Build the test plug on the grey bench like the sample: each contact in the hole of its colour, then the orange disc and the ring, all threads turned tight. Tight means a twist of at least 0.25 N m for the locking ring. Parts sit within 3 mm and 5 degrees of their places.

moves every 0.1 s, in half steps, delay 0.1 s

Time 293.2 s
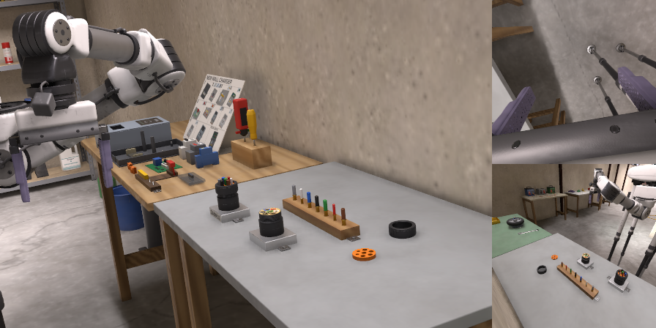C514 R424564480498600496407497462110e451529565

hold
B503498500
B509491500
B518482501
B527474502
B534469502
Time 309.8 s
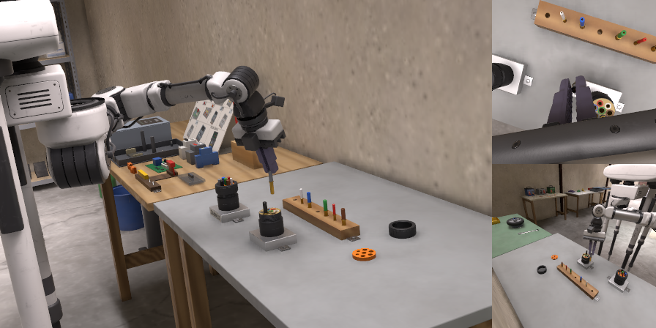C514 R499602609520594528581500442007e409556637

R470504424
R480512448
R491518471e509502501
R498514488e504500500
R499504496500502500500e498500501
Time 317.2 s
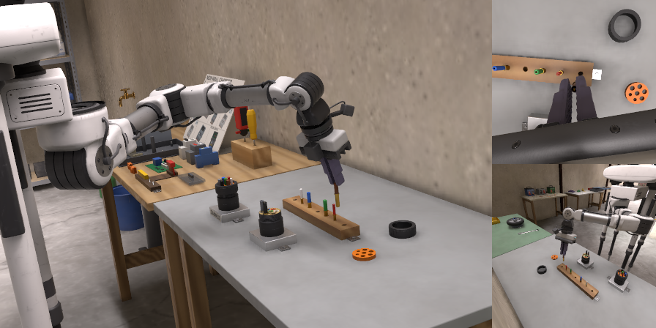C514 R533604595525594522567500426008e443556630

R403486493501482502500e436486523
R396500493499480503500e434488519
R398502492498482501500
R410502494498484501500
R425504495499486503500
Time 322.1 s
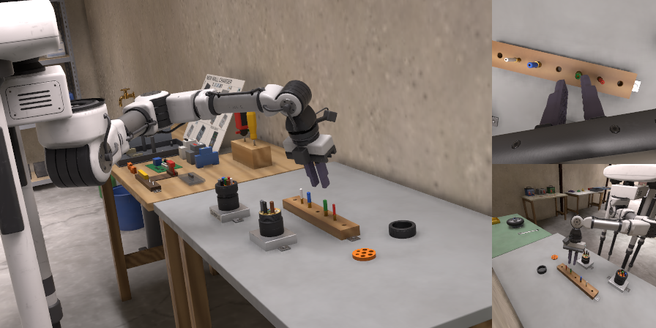C514 R531615613521595525575500434019e435563633

R506526504
R501512502500500500500
hold
hold
hold
R501510497e502496499
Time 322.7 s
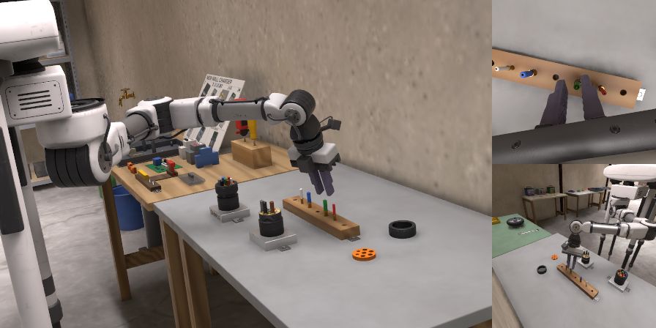C514 R531618614521595525575500434019e436565633

R501518497
R499520498
R500518500
R500512500
hold
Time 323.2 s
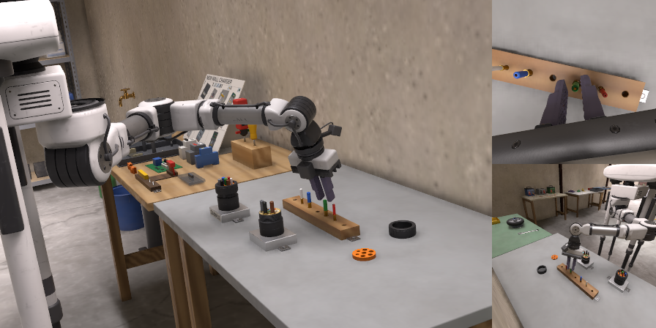C514 R531623614521595525575500434019e436566633

hold
R500500500500500500481
hold
hold
hold
hold
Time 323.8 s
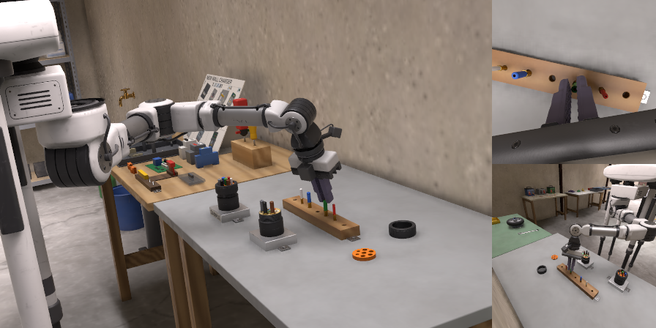C514 R531623614521595525575500434008e436566633

hold
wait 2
R500484500
R500466500
R500444500
R495428498
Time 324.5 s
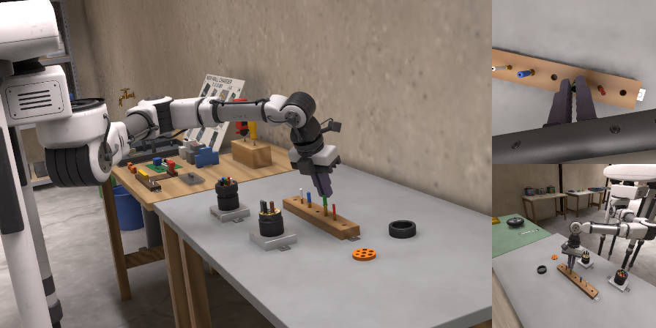C514 R531616614521595525575500434007e436563633

R475424486500498500500e484458502
R452430476500496500500e470460505
R430456465500494500500e456474509
R417484457498492501500e450486509
R412498455498492501500
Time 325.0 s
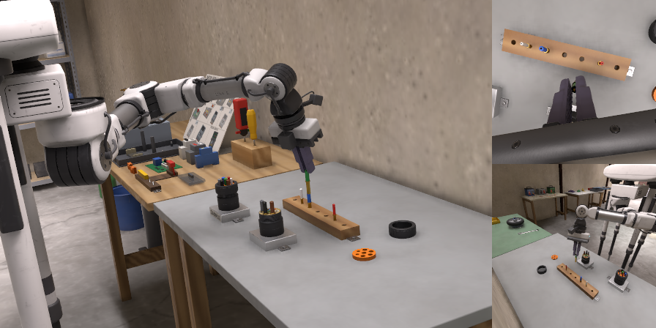C514 R517602606521594526578500437007e427555635

R414500454499494503500
R425502461501494502500
R438504468500494500500
R460512479
R479516489498498501500e491502499
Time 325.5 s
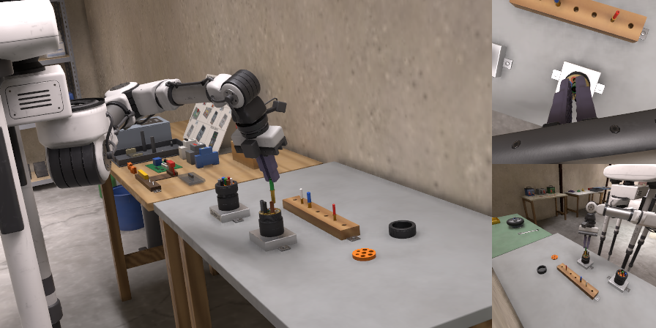C514 R499603597520594527581500441007e417556636

R493512494
hold
R500502500
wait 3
R500502500
R500504500
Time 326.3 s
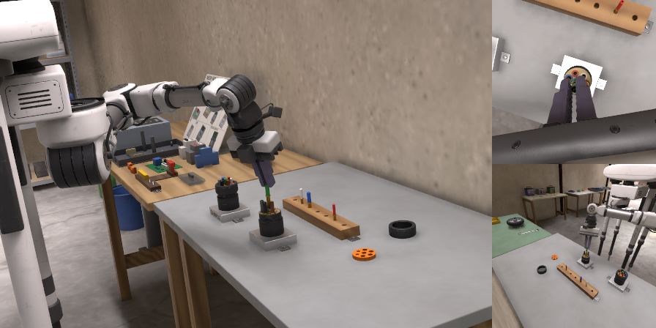C514 R498604596519595526581500442007e416556636

R500506500
R500510500
R500510500
R500510500
R500510500
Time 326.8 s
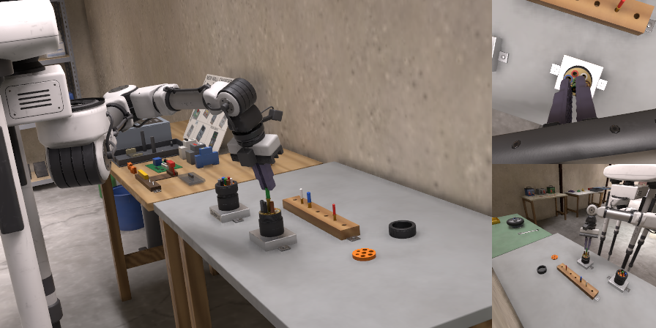C514 R498607596519595526581500442007e416557636

R500512500
R500512500
R500510500
R500510500
R500510500
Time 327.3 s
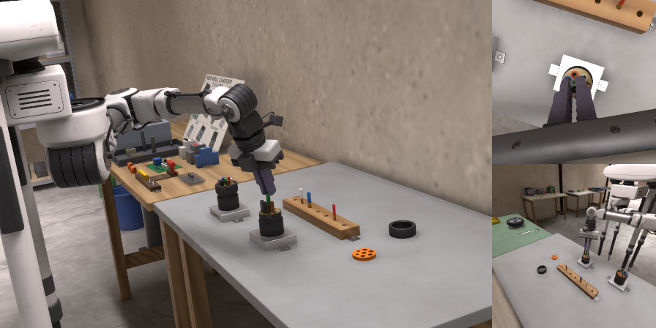C514 R498610596519595526581500442007e416559637

R500510500
R500510500
R500512500
R500512500
R500508500
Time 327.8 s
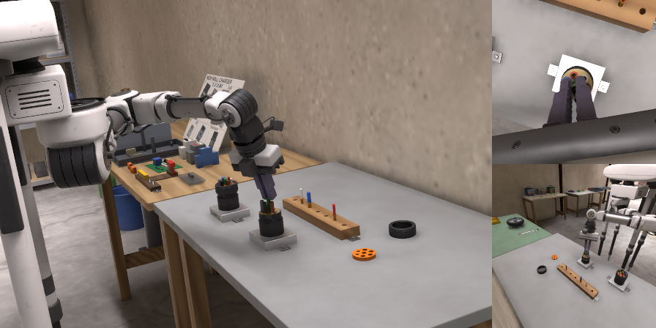C514 R498613596519595526581500442007e416560637

hold
hold
hold
R500500500500500500512
hold
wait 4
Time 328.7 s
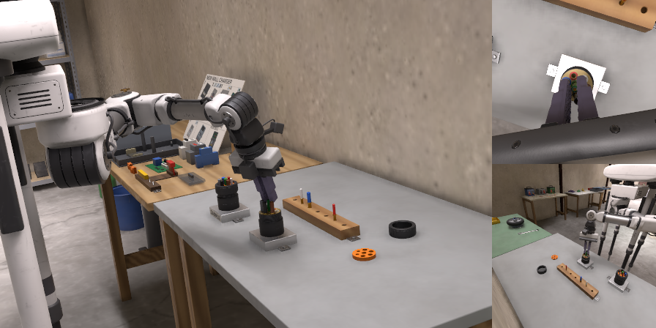C514 R498613596519595526581500442019e416560637

R500492500
R501476502
R507470519
R523476547
R535486574e489494500
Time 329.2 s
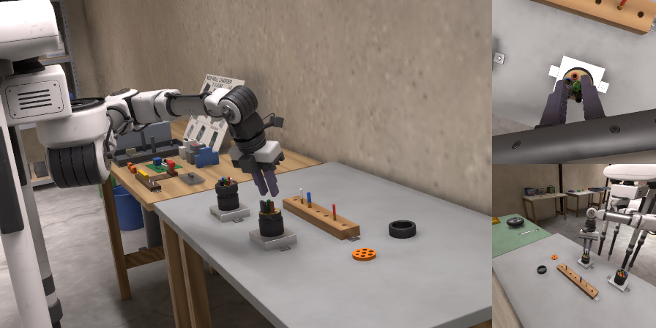C514 R499609599519595526581500442019e415559637

R541496589e491496499
R543502595502500499500
R546504596
R546506596
R543512595
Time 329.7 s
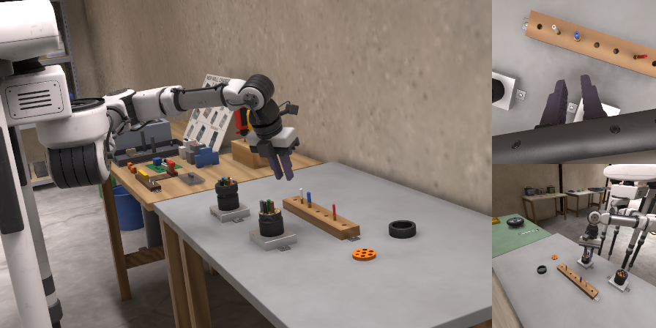C514 R510608621519595526581500442019e414559637

R538524582502500499500
R531538563
R520542540e513514499
R509536518
R502522506
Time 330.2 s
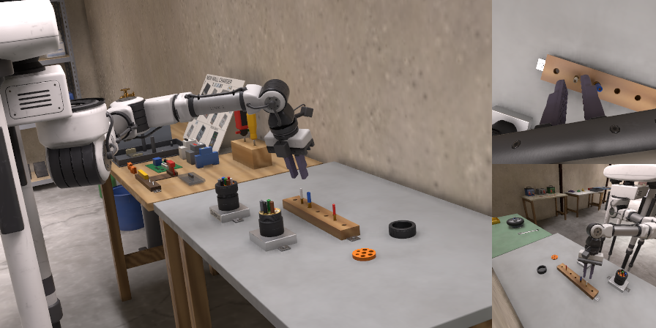C514 R519616641519595527581500442019e419564637

R501510502
hold
hold
hold
R499510498
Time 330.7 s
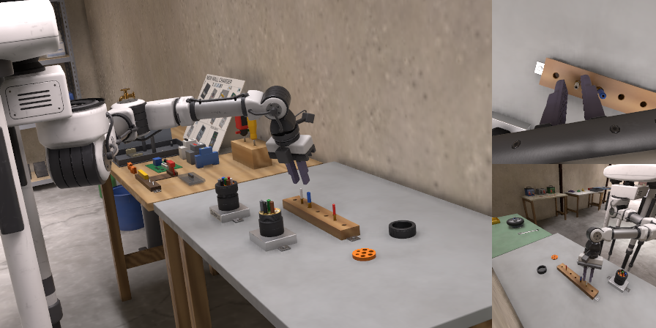C514 R519618641519594527581500442019e418565637

R499518498
R499522498
R500518500
R500510500
R500504500
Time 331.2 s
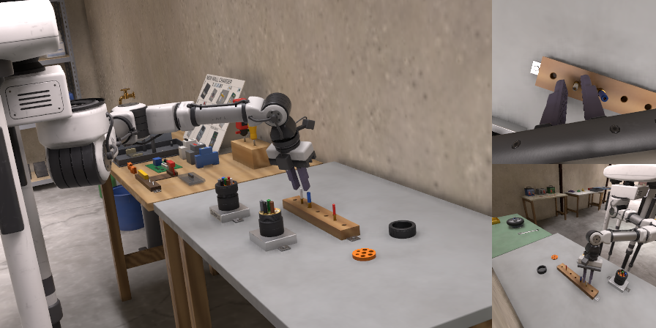C514 R519623641519594527581500442019e418567637

hold
R500500500500500500481
hold
hold
hold
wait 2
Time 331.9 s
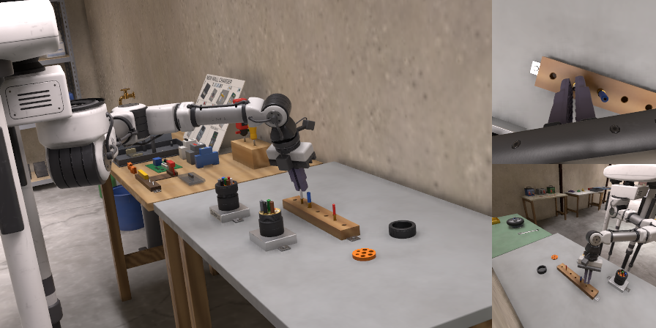C514 R519623641520594527581500442005e418567637

hold
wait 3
R500484500
R500466500
R499444498
R498430494
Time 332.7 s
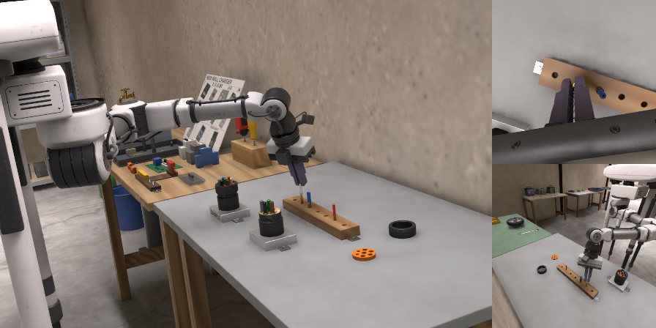C514 R519618641520594527581500442004e418566637

R492424473e499458498
R482430449e495458498
R472456429e489468498
R467484414
R464498407
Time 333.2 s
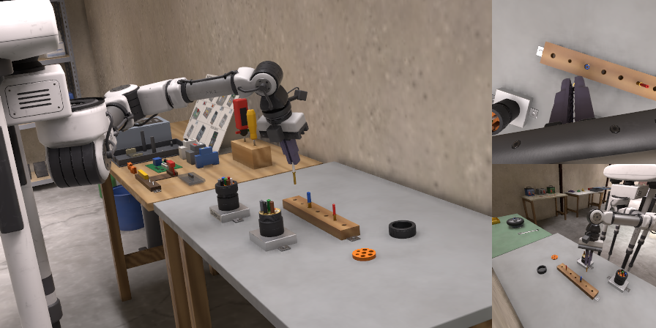C514 R513602626520594527581500442004e416556636

R463500405
R464500407e506488498
R467500410
R471502421
R476504434
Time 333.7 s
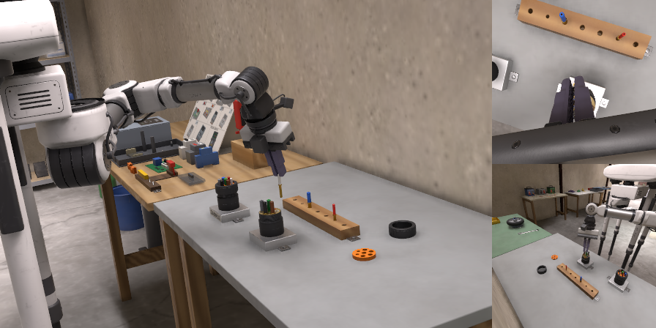C514 R505602604520594528581500442004e417554636

R483512457
R491516478
R497512493
hold
hold
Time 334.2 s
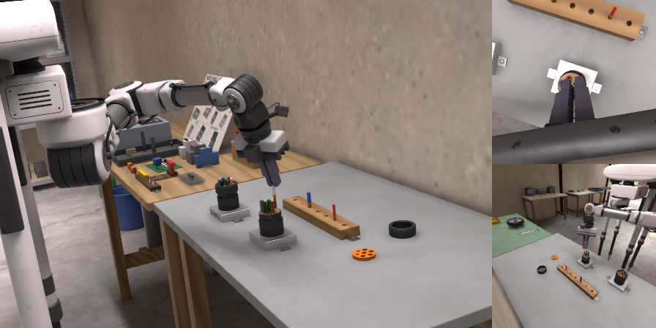C514 R502604596519594527581500442004e420555636

R500500500
hold
R502504499
R502506499
R500508500
R500510500
R500510500
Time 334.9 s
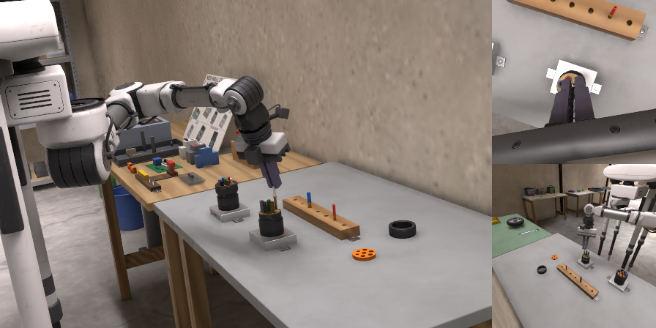C514 R502606596519594527581500442004e420555636

R500510500
R500512500
R500512500
R500510500
R500510500
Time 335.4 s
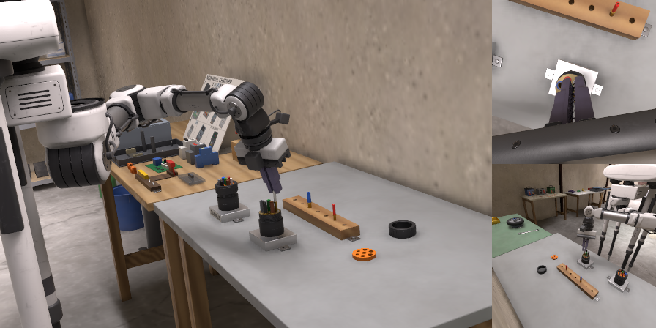C514 R502609596519594527581500442004e420557636

R500510500
R500510500
R500510500
R500510500
R500510500
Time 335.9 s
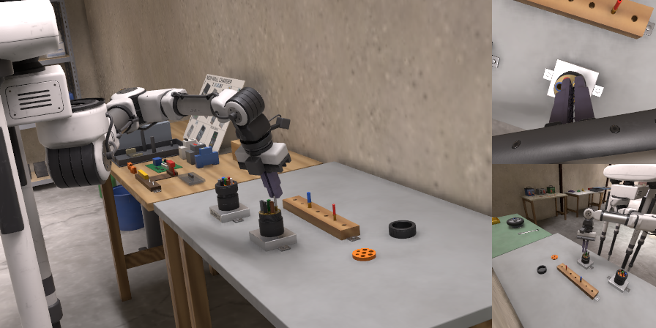C514 R502612596519594527581500442004e420559636

R500510500e500498500
hold
R500502500
hold
hold
R500500500500500500515
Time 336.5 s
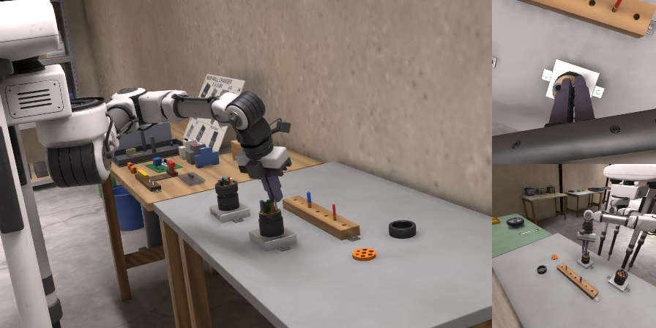C514 R502613596519594527581500442004e420558636

hold
hold
hold
hold
hold
R498492501
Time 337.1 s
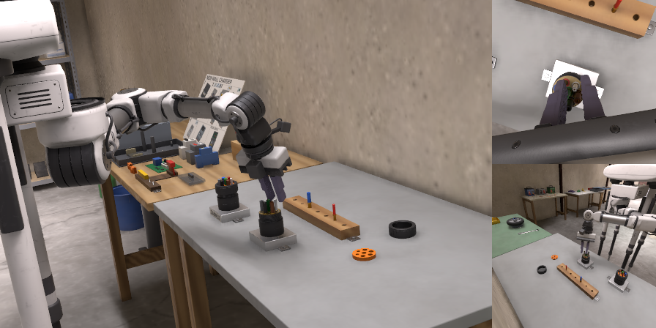C514 R502613596519594527581500442019e420558636

R499474503
R511468522
R531478552
R547492576
R555500590
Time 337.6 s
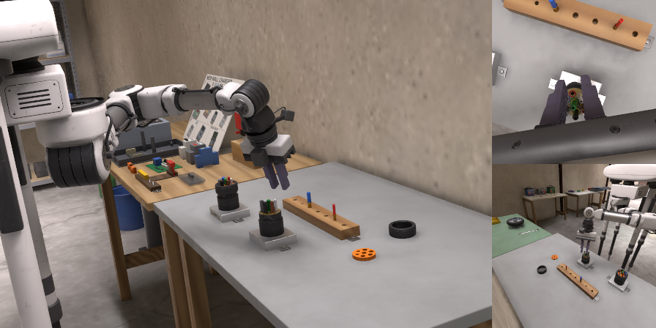C514 R508608606519594527581500442019e419557636

R557506596e508504499
R557510596e516506498
R550520586e519516499
R539538568e519522499
R526544546e514520499
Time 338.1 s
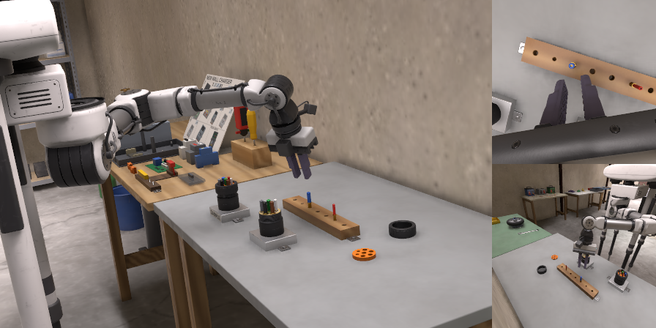C514 R521613629519595527581500442019e423561636

R515540522
R505524507
R501510502
hold
hold
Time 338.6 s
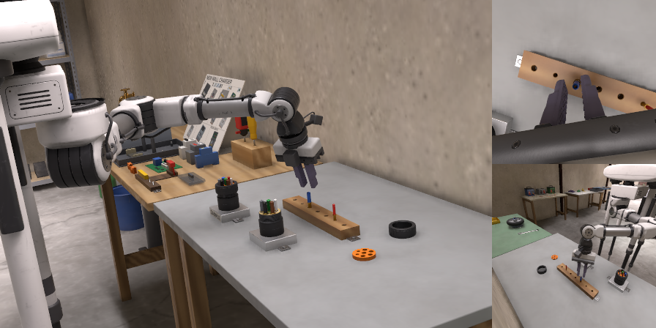C514 R523618632519594527581500442019e424563636

hold
R499510498
R500520500
R500522500
R500518500
R500510500
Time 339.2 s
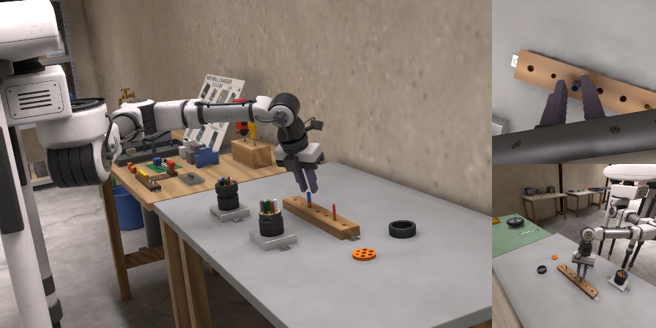C514 R523623632519594527581500442019e424566636

hold
hold
R500500500500500500481
hold
hold
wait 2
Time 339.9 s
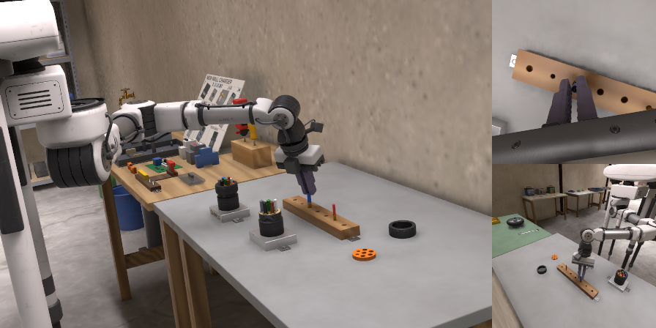C514 R523623632519594527581500442007e424566636

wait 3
R500484500
R500464500
R499438498
R493422494e499458498
R476422473e487456499
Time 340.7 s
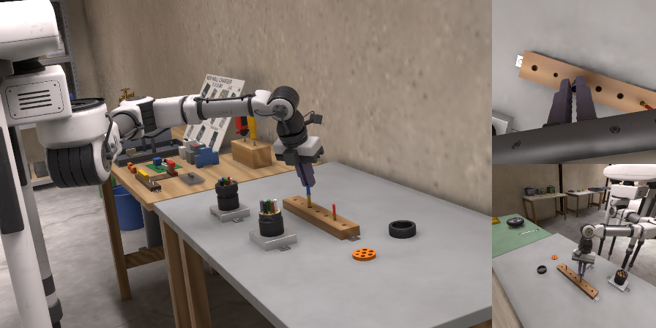C514 R523613632520594527581500442007e424560636

R460434451e472460500
R443462432
R435488422
R432500419
R433502421e472490500
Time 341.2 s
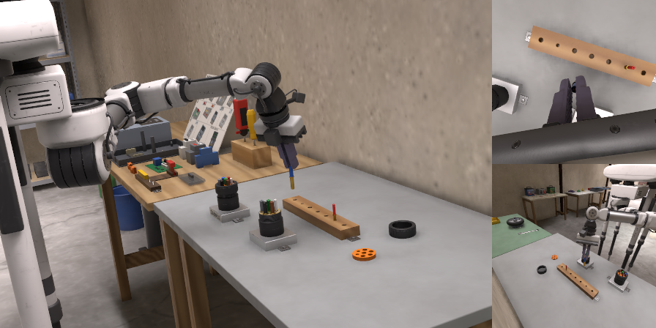C514 R510602616520594528581500442007e415555636

R440502429
R452504442
R468512461
R483518479498500501500
R495512491
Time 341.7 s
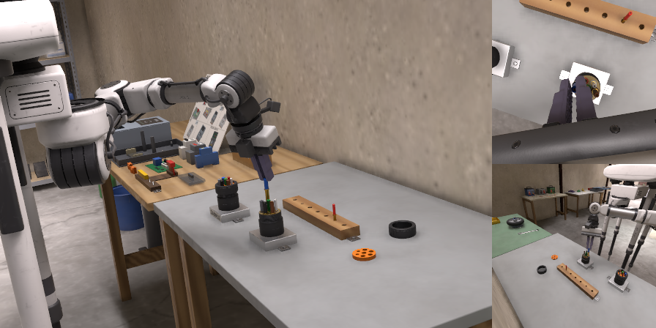C514 R497603601519594527581500442007e412554636

R499504496
hold
hold
hold
R503504501
R503506501
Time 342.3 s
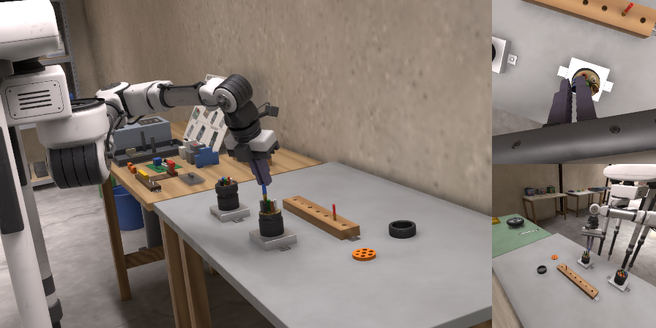C514 R496605600519594527581500442007e412555636

R500508500
R500510500
R500510500
R500510500
R500512500
